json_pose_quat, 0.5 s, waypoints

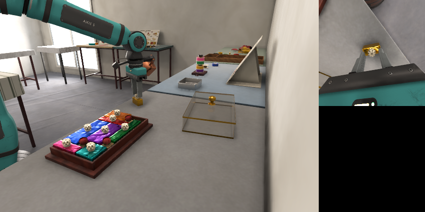R 285 459 853, 0 0 -100, -90 43 0, 38. Camera 807 -220 1137, -47 79 -38, 86 51 -1
{"arm": {"position": [0.285, 0.459, 0.853], "rotation": [0.001, -0.534, 0.845, -0.002], "gripper": 0.038}}

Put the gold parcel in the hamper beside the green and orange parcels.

{"arm": {"position": [0.284, 0.460, 0.846], "gripper": 0.000}}
